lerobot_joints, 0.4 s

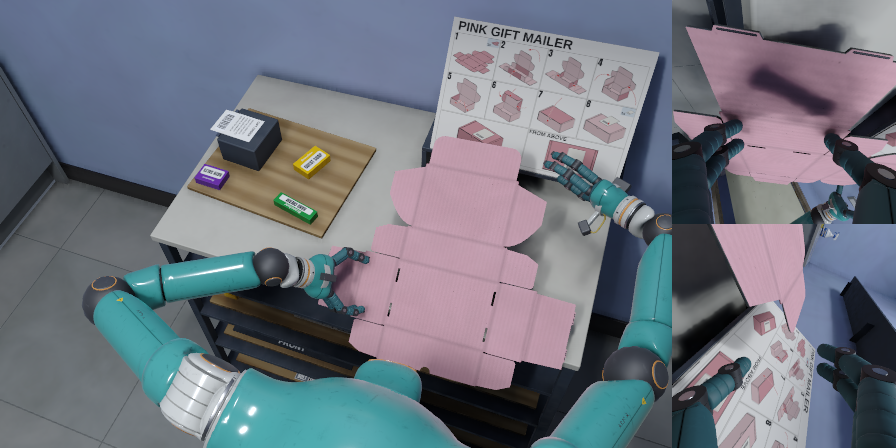R joints 66 36 -22 38 125 -60 -107, 718 -167 1058, 49 87 -12, -32 30 90, 72, tips 0 -45 146, 12 44 147, -12 44 147. L joints 35 72 -45 124 62 -37 -124, 435 168 887, 46 -56 -68, 86 12 49, 88, tips 0 53 145, 12 -53 147, -12 -52 147. Torso joints 485. Base. Camera -259 -159 2129, 53 28 -80, 37 -93 -8
{"right_j1.pos": 66.5, "right_j2.pos": 35.8, "right_j3.pos": -22.1, "right_j4.pos": 38.3, "right_j5.pos": 125.4, "right_j6.pos": -59.9, "right_j7.pos": -106.9, "right_grip.pos": 57, "right_thumb_x.pos": 0.0, "right_thumb_y.pos": -45.0, "right_thumb_z.pos": 145.5, "right_index_x.pos": 11.5, "right_index_y.pos": 44.0, "right_index_z.pos": 146.8, "right_middle_x.pos": -11.5, "right_middle_y.pos": 44.0, "right_middle_z.pos": 146.8, "left_j1.pos": 35.1, "left_j2.pos": 72.2, "left_j3.pos": -45.3, "left_j4.pos": 123.9, "left_j5.pos": 61.7, "left_j6.pos": -36.8, "left_j7.pos": -123.9, "left_grip.pos": 70, "left_thumb_x.pos": 0.0, "left_thumb_y.pos": 53.0, "left_thumb_z.pos": 145.5, "left_index_x.pos": 11.5, "left_index_y.pos": -52.8, "left_index_z.pos": 146.8, "left_middle_x.pos": -11.5, "left_middle_y.pos": -52.0, "left_middle_z.pos": 146.7, "t1.pos": 484.6, "forward.pos": 0.0, "left.pos": 0.0, "turn_left.pos": 0.0}

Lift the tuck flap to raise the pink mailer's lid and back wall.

{"right_j1.pos": 67.0, "right_j2.pos": 31.8, "right_j3.pos": -28.1, "right_j4.pos": 45.6, "right_j5.pos": 124.6, "right_j6.pos": -49.2, "right_j7.pos": -102.1, "right_grip.pos": 57, "right_thumb_x.pos": 0.0, "right_thumb_y.pos": -45.2, "right_thumb_z.pos": 145.6, "right_index_x.pos": 11.5, "right_index_y.pos": 44.4, "right_index_z.pos": 146.8, "right_middle_x.pos": -11.5, "right_middle_y.pos": 44.4, "right_middle_z.pos": 146.8, "left_j1.pos": 34.7, "left_j2.pos": 71.6, "left_j3.pos": -45.3, "left_j4.pos": 123.4, "left_j5.pos": 60.3, "left_j6.pos": -36.4, "left_j7.pos": -123.8, "left_grip.pos": 70, "left_thumb_x.pos": 0.0, "left_thumb_y.pos": 53.8, "left_thumb_z.pos": 145.1, "left_index_x.pos": 11.5, "left_index_y.pos": -49.7, "left_index_z.pos": 146.8, "left_middle_x.pos": -11.5, "left_middle_y.pos": -52.7, "left_middle_z.pos": 146.7, "t1.pos": 483.9, "forward.pos": 0.0, "left.pos": 0.1, "turn_left.pos": 0.0}
